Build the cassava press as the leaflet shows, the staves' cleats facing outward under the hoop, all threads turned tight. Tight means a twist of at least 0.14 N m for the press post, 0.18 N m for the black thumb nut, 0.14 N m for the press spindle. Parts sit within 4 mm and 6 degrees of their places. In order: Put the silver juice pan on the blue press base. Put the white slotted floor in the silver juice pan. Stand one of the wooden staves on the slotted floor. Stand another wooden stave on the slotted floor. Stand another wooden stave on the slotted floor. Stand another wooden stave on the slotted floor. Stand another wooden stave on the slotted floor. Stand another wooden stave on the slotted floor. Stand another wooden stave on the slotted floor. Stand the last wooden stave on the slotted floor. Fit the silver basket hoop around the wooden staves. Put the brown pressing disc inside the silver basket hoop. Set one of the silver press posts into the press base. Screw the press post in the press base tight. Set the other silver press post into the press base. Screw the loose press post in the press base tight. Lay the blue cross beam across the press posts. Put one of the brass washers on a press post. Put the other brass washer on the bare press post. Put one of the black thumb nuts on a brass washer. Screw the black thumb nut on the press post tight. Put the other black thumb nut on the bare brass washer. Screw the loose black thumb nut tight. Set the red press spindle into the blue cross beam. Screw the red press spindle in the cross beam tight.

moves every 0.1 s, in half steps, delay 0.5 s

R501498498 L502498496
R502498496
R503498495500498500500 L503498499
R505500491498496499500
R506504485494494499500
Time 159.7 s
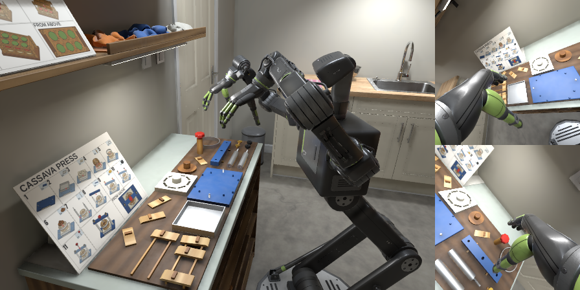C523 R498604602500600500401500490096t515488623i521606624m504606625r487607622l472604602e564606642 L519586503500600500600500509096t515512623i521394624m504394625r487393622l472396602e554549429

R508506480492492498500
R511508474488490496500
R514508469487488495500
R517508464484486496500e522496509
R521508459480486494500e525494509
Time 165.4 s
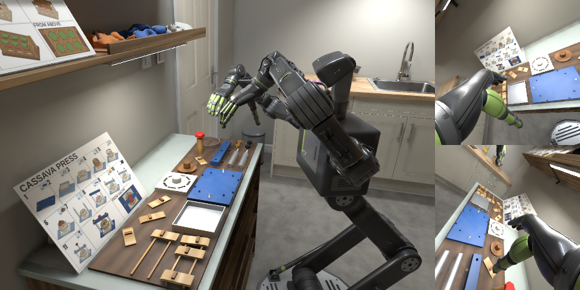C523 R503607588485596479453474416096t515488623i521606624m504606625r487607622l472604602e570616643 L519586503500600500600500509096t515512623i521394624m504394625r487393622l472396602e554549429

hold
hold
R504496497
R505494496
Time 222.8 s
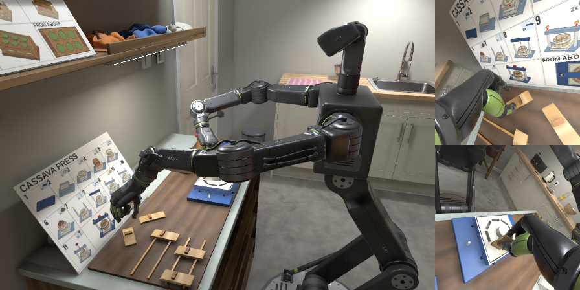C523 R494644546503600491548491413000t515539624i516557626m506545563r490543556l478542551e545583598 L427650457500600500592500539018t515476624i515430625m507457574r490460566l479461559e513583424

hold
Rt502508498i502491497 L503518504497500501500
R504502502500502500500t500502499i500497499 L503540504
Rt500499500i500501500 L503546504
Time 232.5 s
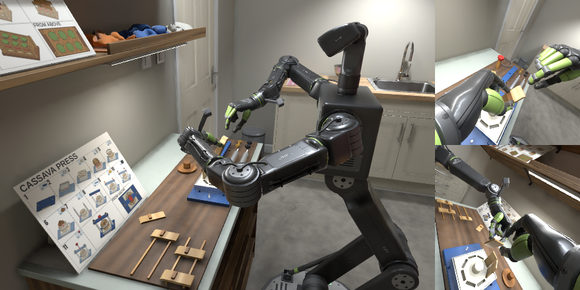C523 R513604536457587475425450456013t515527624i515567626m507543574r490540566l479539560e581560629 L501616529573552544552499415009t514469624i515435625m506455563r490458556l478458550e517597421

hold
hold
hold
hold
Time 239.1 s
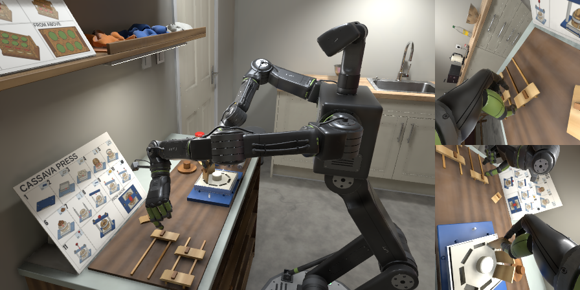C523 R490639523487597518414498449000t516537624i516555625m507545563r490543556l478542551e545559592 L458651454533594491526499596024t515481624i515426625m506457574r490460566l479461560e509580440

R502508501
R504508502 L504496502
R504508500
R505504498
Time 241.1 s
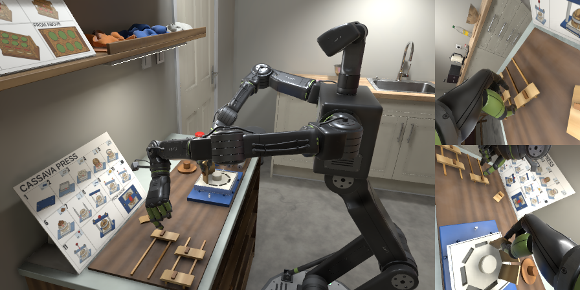C523 R488644527499600503414501450000t515536624i516555625m507545563r490543556l478542551e547565598 L459651454533594491526499596024t515481624i515426625m506457574r490460566l479461560e509580440

R501502503500502500500t500499500i499500500 L503538504499502502500
Rt500497500i499502499 L503544504
R504500502t500495500i499504499 L503540504
Rt500493500i499509500m500499503r500498502l500499502 L504532502
R502494501t500497500i500506500m500498504r500498503l500498504 L504526502t500496500i500504500
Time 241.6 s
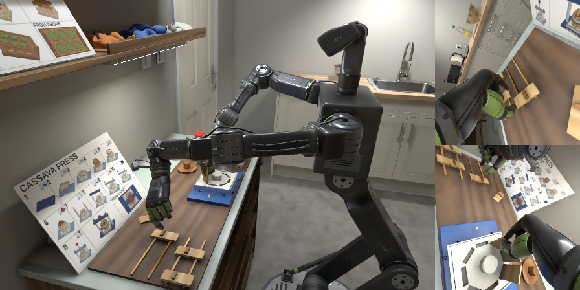C523 R488644527498600502414499450000t515537624i517555626m507545563r490543556l478542551e547566599 L459651454533594491526499596024t515481624i515426625m506457574r490460566l479461560e509580440

R502478501t500496500i499507500m500499507r500497504l501497504e502482496 L502514501
R504460500r500499506l501499505e505470498 L502504501t500496500
R504450500e508470502 Lt500497500i500504500
R503454499m499500502r500500504l500500503e508474502 Lt500497500
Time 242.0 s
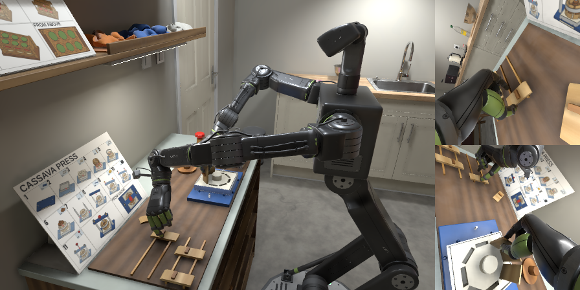C523 R488645527498600502413500450002t515534624i516557625m507545563r490543556l478542551e547566599 L458660455533594491527500596024t515481624i515426625m506457574r490460566l479461560e508585442

R502472501m499500502 Lt500501500i500499500
R502488501500498500500r500500502l500500502 Lt500497499i500503499m500500499l500500499
Rm500500502 Lt501492499i501507499m500500497r500500498l500500498
Rm500500502l501500501 Lt501489498i501510498r500500497l501500497
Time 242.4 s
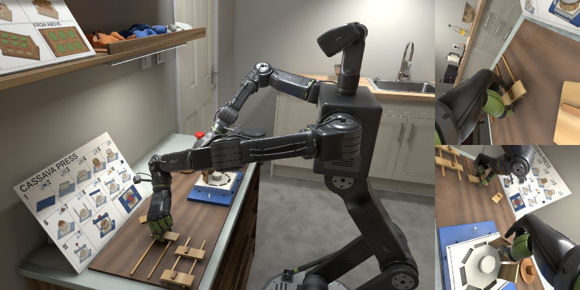C523 R488641527498600503413499450011t515529624i515565625m507544569r490540561l478539555e548563599 L458664455533594491527500596019t515477624i515429625m506457574r490460566l479461560e509587444

Rm500500502r500500501 Lm500500497r500500497
Rm500500502 Lt501489498i501511498m500500497r500500497l501499497
Lm500500497r500500497
Lm500500497r500500497l500500498
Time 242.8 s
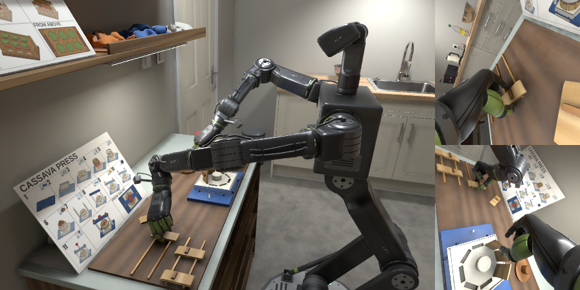C523 R488635527498600503414500450012t515528624i515566625m506544572r490540565l478539559e549559599 L458664455533594491527500596018t515476624i515430625m506456574r490460566l479461559e509587444

Lm500500497r500500497l500500498
L504498502
Lm500500497r500499497l500499498
hold
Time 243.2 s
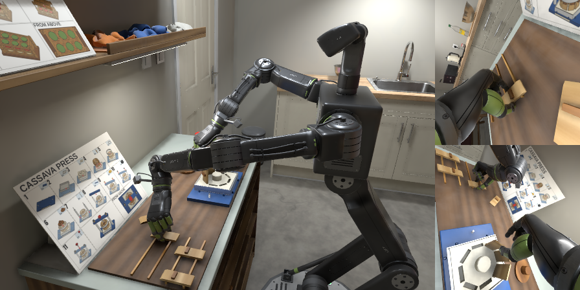C523 R488635527498600503414499450012t515528624i515567625m506543574r490540566l479539559e549559599 L458664455533594491527500596016t515475624i515431625m506456570r490460562l479461556e509587444

hold
R515476506496488503500 L504480502t500490498m500499498r499499499l500499499
R527452514491474504500 L506460505502502501500
R538428522487462507500 L521446525511512508500
R546416524486452509500e531498536 L537444549524524515500r500498499l500499499e511446436
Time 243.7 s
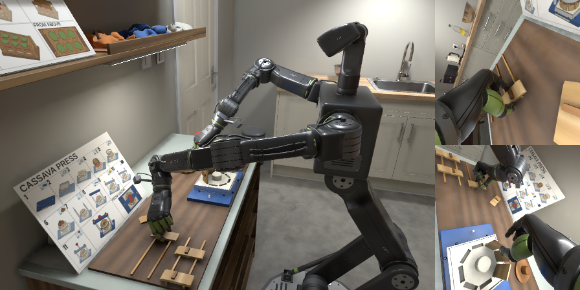C523 R488635527498600503414500450012t515528624i515567625m506543574r490540566l479539559e549559599 L458664455533594491527500596016t515475624i515431625m506456566r491460558l479460553e509587444

R548412525486448509500e552518564 L549448566534534518500e518448428
R548410525484448510500e549540562 L555452576539542520500e524460429
R547414527485448508500e539550550 L557456580541544521500e526474433
R544416523485448508500e526540532 L558452583542544522500
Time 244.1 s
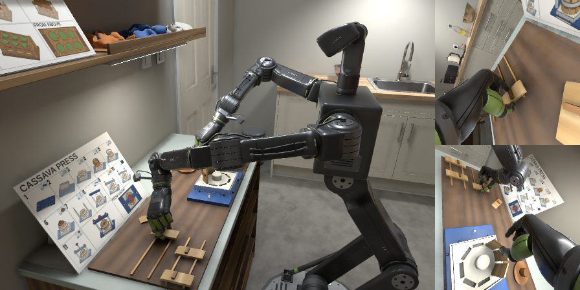C523 R491628528496600498421496439012t515528624i515567625m506543574r490540566l479539559e555557607 L459660456532595492529499596017t515475624i515431625m506455563r490459557l478459552e509582439

R538440518486456504500 L556456582542544522500
R528468508489468503500 L556456582542544522500
R514498499495482502500 L555456581542542522500
R505516496 L555458581542544522500e519508467
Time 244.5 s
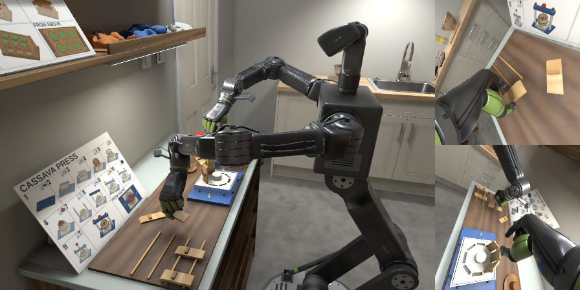C523 R499612533492599487445485418012t515528624i515567625m506543574r490540566l479539559e564560617 L467651469519598506551485585017t515475624i515431625m506455563r490457556l478458551e512575427

R502518496501498498500 L555458581542544524500e517508473
R502512496 L556458583543544525500e514516478
R501506498 L554460583542544522500e510526481
R503502499 L552460582542544522500e506532489
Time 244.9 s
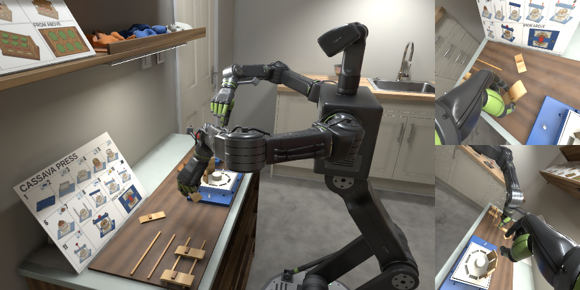C523 R507599536493597475474474407012t515528624i515567625m506543574r490540566l479539559e568567623 L479641487509595531578474557017t515475624i515431625m506455563r490457556l478458551e518572415

L551460583542544522500e498532499
Re498502499 L548462580541542521500e496536507
L536470560529532518500e494534511
L523482537519520510500e495520509
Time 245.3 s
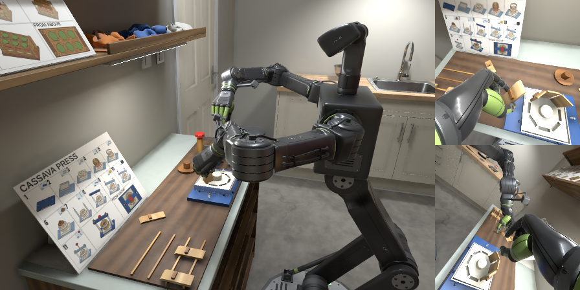C523 R507603535494596474477474406012t515528624i515567625m506543574r490540566l479539559e567569622 L490631506507582556595477521017t515475624i515431625m506455563r490457556l478458551e521574409

L512494520511510506500
L506496510507504504500
L504496505504502502500
hold
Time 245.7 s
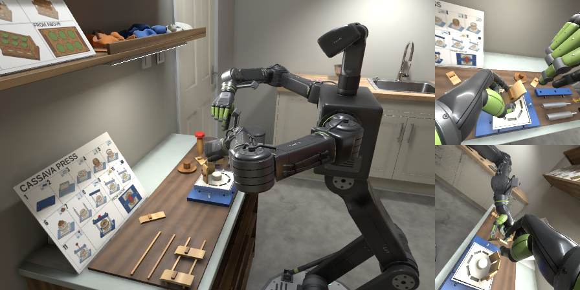C523 R507603535495597474476474406012t515528624i515567625m506543574r490540566l479539559e567570622 L502622524517564575598492484017t515475624i515431625m506455563r490457556l478458551e522581408

hold
hold
hold
hold
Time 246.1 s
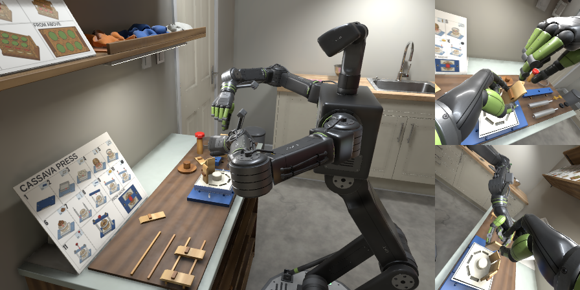C523 R507603535495596474476474406012t515528624i515567625m506543574r490540566l479539559e567570622 L505620530521558579597500474017t515475624i515431625m506455563r490457556l478458551e521584409

L500500500
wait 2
L503498499
hold
R503500499t500503500i500497500
R501516498499500502500m500500499r500500499
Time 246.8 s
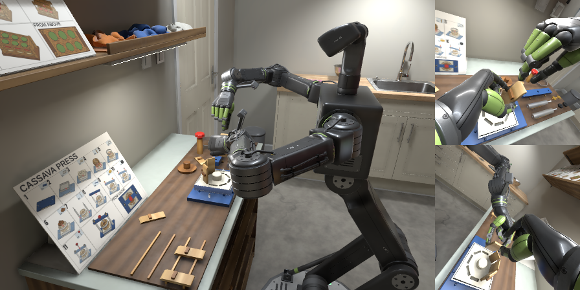C523 R507603535495597474476474406012t515528624i515567625m506543574r490540566l479539559e567570622 L505620530521558579596500474017t515475624i515431625m506455563r490457556l478458551e521584410

R501534498496500503500m500501500r499500500
R500542496t500503499i500496499m500500499r500500499
R500540491499500502500t500503500i501496500m500500501r500500501e495514497
R502526492 Lt502489498
R502510496t500502501i500497501
Rt500503500i500496500
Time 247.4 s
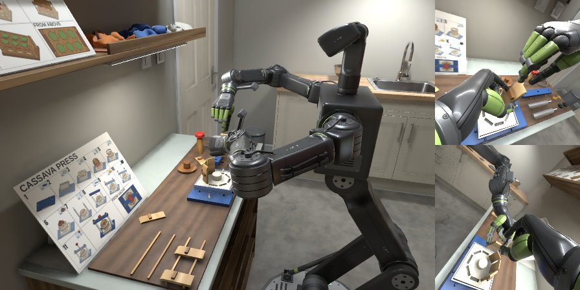C523 R507605535494596474477473407009t515530624i515564625m506543574r490540566l479539559e567571622 L505620530521558579596500474017t515475624i515431625m506455563r490457556l478458551e521584410

Rt500504500i500495500
Rt500505500i501494500
R501498498i501495500
Rt500501499i501497499r500500499
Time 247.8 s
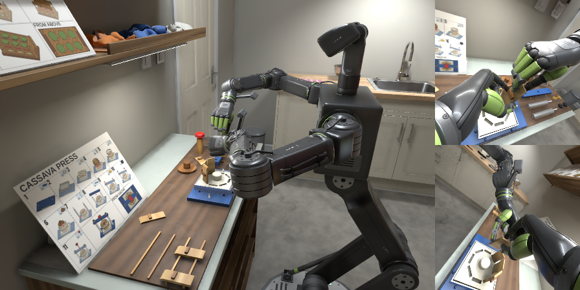C523 R507613533493596473477472407004t515533624i516561625m506543574r490540566l479539559e567574622 L505620530521558579596500474017t515475624i515431625m506455563r490457556l478458551e521584410

R503498499t500506498i501494497m500500498r500500498l500500499
Rt501510496i502490496m500500497r500500497l500500497
Rt501511496i502489496m500500497r500500497
Rt501511496m500500497r500500497l501500497 Lt500492498i501508498
